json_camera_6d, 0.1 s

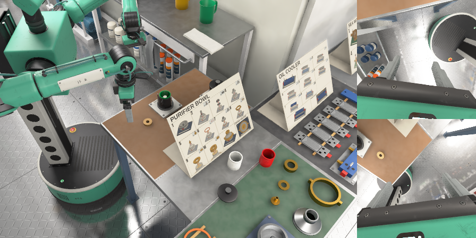R -172 -45 1050, 0 66 76, 7 75 -65, 110. L -221 -330 1531, 0 66 75, -94 26 -23, 70. Base. Camera 1115, 0 -66 -75
{"right": {"position": [-0.172, -0.045, 1.050], "rotation": [0.997, -0.053, 0.052, 0.074, 0.753, -0.654], "gripper": 0.110}, "left": {"position": [-0.221, -0.330, 1.531], "rotation": [0.346, 0.705, -0.619, -0.938, 0.263, -0.225], "gripper": 0.070}, "base": [0.000, 0.000, 0.000]}

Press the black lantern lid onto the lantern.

{"right": {"position": [-0.173, -0.044, 1.049], "rotation": [0.997, -0.054, 0.051, 0.074, 0.753, -0.654], "gripper": 0.110}, "left": {"position": [-0.222, -0.330, 1.530], "rotation": [0.346, 0.706, -0.618, -0.938, 0.263, -0.225], "gripper": 0.070}, "base": [-0.015, -0.029, 0.124]}
